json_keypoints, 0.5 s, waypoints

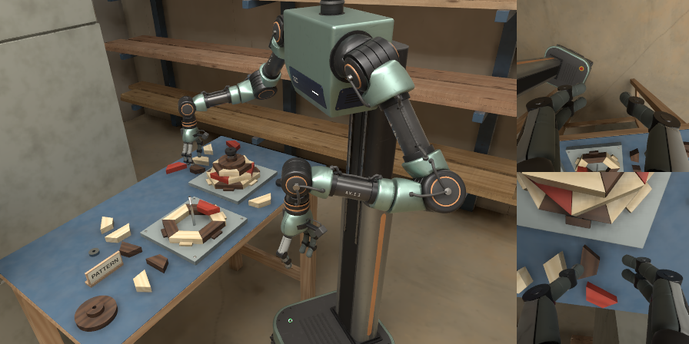R 411 -513 88, 0 0 -100, 67 75 0, 55, tips 0 -37 145, 12 35 147, -12 35 147. L 291 312 181, 0 0 -100, 91 41 0, 48, tips 0 33 146, 12 -32 147, -12 -32 147. Base. Camera 596 1030 883, -25 -83 -50, -95 32 -6
{"right": {"points": [411.5, -512.2, 208.3, 386.5, -540.5, 88.4, 436.3, -484.8, 88.2], "thumb": [0.0, -36.5, 145.4], "index": [11.5, 35.2, 146.6], "middle": [-11.5, 35.5, 146.6]}, "left": {"points": [291.4, 312.0, 301.2, 322.5, 326.4, 181.3, 260.5, 298.3, 181.2], "thumb": [0.0, 33.3, 145.6], "index": [11.5, -32.0, 147.0], "middle": [-11.5, -31.8, 147.0]}, "base": [0.0, 0.0, 0.000]}

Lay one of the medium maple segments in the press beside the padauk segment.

{"right": {"points": [354.7, -618.1, 185.4, 329.5, -646.7, 65.5, 379.7, -590.5, 65.2], "thumb": [0.0, -36.8, 145.5], "index": [11.5, 35.9, 146.7], "middle": [-11.5, 35.8, 146.7]}, "left": {"points": [291.6, 311.8, 301.3, 322.7, 326.4, 181.3, 260.4, 298.2, 181.2], "thumb": [0.0, 33.4, 145.9], "index": [11.5, -32.3, 147.0], "middle": [-11.5, -32.1, 147.1]}, "base": [0.1, 0.0, 0.000]}
